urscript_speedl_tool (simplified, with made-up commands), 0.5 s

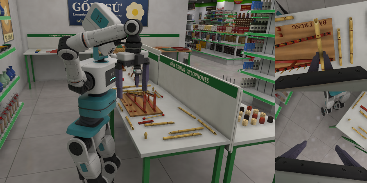R -14 292 879, 0 100 0, 73 0 69, 128. L 4 618 2039, 0 100 0, -28 0 96, 17. Base. Camera 739, 1 31 95, 100 -2 0

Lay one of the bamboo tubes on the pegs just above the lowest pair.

right: speedl(in_tool([0.000, 0.000, 0.000, 0.00, 0.00, 0.00]), a=5)
right: rq_move(0)
left: speedl(in_tool([0.001, 0.004, 0.027, 0.00, 0.00, 0.00]), a=5)
left: rq_move(254)
set_base([0.000, 0.000, 0.000])
